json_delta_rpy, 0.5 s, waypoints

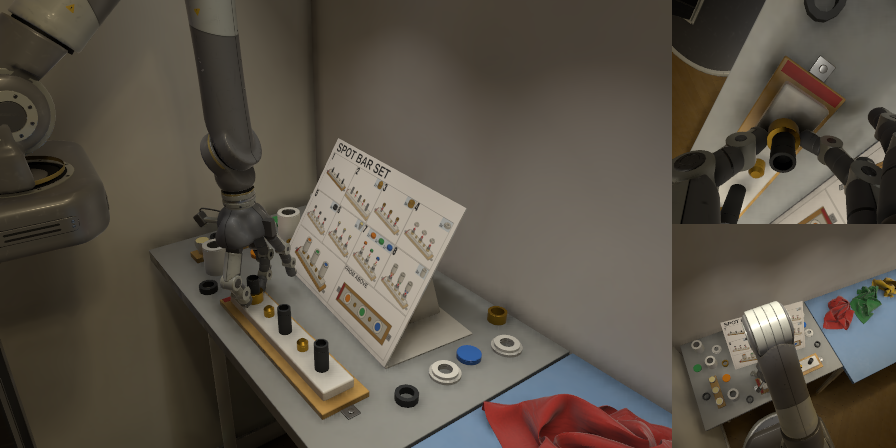R 394 -14 58, 3 -6 -100, 81 58 -1, 31, tips 0 -29 175, 30 95 176, 0 26 178, -30 94 176. Camera 76 -922 664, 43 78 -45, 87 -49 -2

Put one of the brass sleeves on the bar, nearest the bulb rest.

{"arm": {"position": {"x": -0.2, "y": 0.1, "z": -0.7}, "rotation": {"roll": 0.3, "pitch": -0.3, "yaw": 0.1}, "grip": 0.30, "thumb": {"thumb_x": 0.0, "thumb_y": -5.9, "thumb_z": 0.1}, "index": {"index_x": 0.0, "index_y": 15.0, "index_z": -8.0}, "middle": {"middle_x": 0.0, "middle_y": 6.7, "middle_z": 0.1}, "ring": {"ring_x": 0.0, "ring_y": 17.0, "ring_z": -9.0}}}
